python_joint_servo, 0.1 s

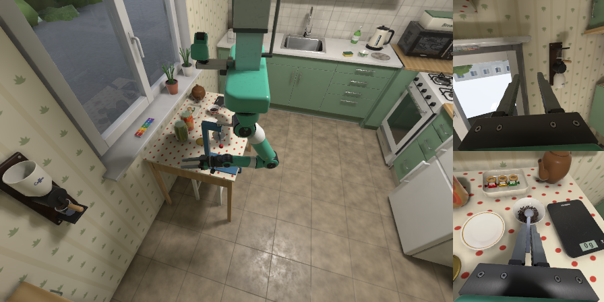R joints 88 0 99 -137 73 -62, 172 -561 114, 66 -37 -65, -49 -87 0, 8. L joints 6 -38 136 5 -14 -5, 318 228 285, 99 8 -10, -8 100 0, 38. Torso joints 324. Base. Camera 26 906 1174, 5 -66 -75, -100 -7 0
right.servo_j([1.531, -0.002, 1.732, -2.395, 1.273, -1.076])
right.gripper.move(0.008)
left.servo_j([0.107, -0.661, 2.373, 0.095, -0.243, -0.093])
left.gripper.move(0.038)
torso.move(0.324)
base.move(0.000, 0.000, 0.000)

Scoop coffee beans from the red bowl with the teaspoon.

right.servo_j([1.524, 0.002, 1.736, -2.420, 1.284, -1.060])
right.gripper.move(0.000)
